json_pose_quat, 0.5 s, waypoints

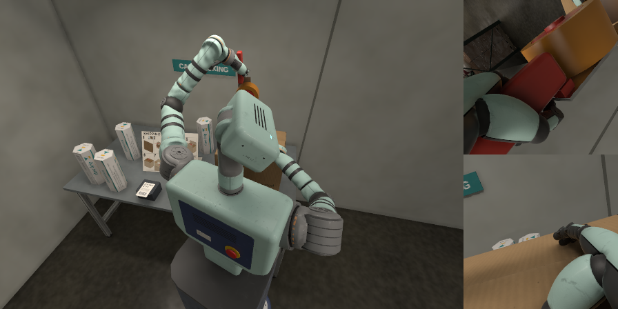R 536 162 469, 13 89 -44, 99 -11 6, 81, tips 16 -32 89, 18 110 90, 6 111 90. L 550 252 818, 92 9 -38, 9 90 42, 0, tips 31 -49 88, 17 -30 68, 5 -27 63. Base. Camera -342 -197 1157, 66 39 -64, 50 -86 0
{"right": {"position": [0.536, 0.162, 0.469], "rotation": [0.332, -0.620, -0.579, -0.411], "gripper": 0.081, "thumb": [0.016, -0.032, 0.089], "index": [0.018, 0.110, 0.090], "middle": [0.006, 0.111, 0.090]}, "left": {"position": [0.550, 0.252, 0.818], "rotation": [0.535, 0.157, 0.815, 0.157], "gripper": 0.000, "thumb": [0.031, -0.049, 0.088], "index": [0.017, -0.030, 0.068], "middle": [0.005, -0.027, 0.063]}, "base": [0.000, 0.000, 0.000]}

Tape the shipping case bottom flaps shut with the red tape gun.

{"right": {"position": [0.535, 0.161, 0.454], "rotation": [0.338, -0.624, -0.576, -0.406], "thumb": [0.011, -0.032, 0.089], "middle": [0.001, 0.110, 0.092]}, "left": {"position": [0.585, 0.149, 0.790], "rotation": [0.534, 0.157, 0.816, 0.155], "thumb": [0.027, -0.066, 0.074], "index": [0.017, -0.037, 0.042], "middle": [0.004, -0.038, 0.040]}}
